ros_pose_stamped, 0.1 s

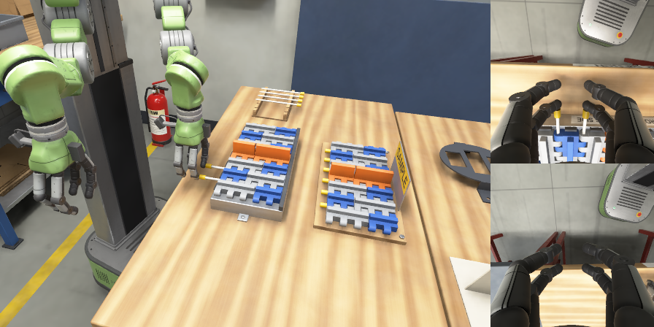R 343 -474 972, 0 0 -100, -25 97 0, 31, tips 19 -24 147, 18 24 147, -18 23 147, -18 -24 146. L 425 -187 897, 0 -1 -100, -26 97 -1, 34, tips 19 25 147, 18 -25 147, -18 -25 147, -18 25 146. Base. Camera 877 -775 1434, -37 73 -58, 88 47 3
right_pose: {position: {x: 0.3428, y: -0.4742, z: 0.9721}, orientation: {x: 0.126, y: -0.992, z: 0.002, w: 0.001}}
right_gripper: {position: 0.0313}
right_thumb: {thumb_x: 0.0185, thumb_y: -0.0236, thumb_z: 0.1467}
right_index: {index_x: 0.0184, index_y: 0.0237, index_z: 0.1465}
right_middle: {middle_x: -0.0184, middle_y: 0.0233, middle_z: 0.1466}
right_ring: {ring_x: -0.0184, ring_y: -0.0240, ring_z: 0.1464}
left_pose: {position: {x: 0.4246, y: -0.1870, z: 0.8972}, orientation: {x: 0.130, y: -0.992, z: 0.003, w: 0.002}}
left_gripper: {position: 0.0339}
left_thumb: {thumb_x: 0.0185, thumb_y: 0.0250, thumb_z: 0.1466}
left_index: {index_x: 0.0184, index_y: -0.0250, index_z: 0.1468}
left_middle: {middle_x: -0.0184, middle_y: -0.0250, middle_z: 0.1471}
left_ring: {ring_x: -0.0184, ring_y: 0.0253, ring_z: 0.1463}
base: {forward: 0.0000, left: 0.0000, turn_left: 0.000}

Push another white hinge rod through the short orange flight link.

right_pose: {position: {x: 0.3429, y: -0.4744, z: 0.9719}, orientation: {x: 0.126, y: -0.992, z: 0.002, w: 0.001}}
right_gripper: {position: 0.0309}
right_index: {index_x: 0.0184, index_y: 0.0232, index_z: 0.1464}
right_middle: {middle_x: -0.0184, middle_y: 0.0233, middle_z: 0.1465}
right_ring: {ring_x: -0.0184, ring_y: -0.0234, ring_z: 0.1467}
left_pose: {position: {x: 0.4443, y: -0.1823, z: 0.8971}, orientation: {x: 0.130, y: -0.992, z: 0.003, w: 0.001}}
left_gripper: {position: 0.0337}
left_thumb: {thumb_x: 0.0185, thumb_y: 0.0246, thumb_z: 0.1466}
left_index: {index_x: 0.0184, index_y: -0.0252, index_z: 0.1467}
left_middle: {middle_x: -0.0184, middle_y: -0.0247, middle_z: 0.1471}
left_ring: {ring_x: -0.0184, ring_y: 0.0254, ring_z: 0.1463}
base: {forward: 0.0001, left: 0.0000, turn_left: 0.000}
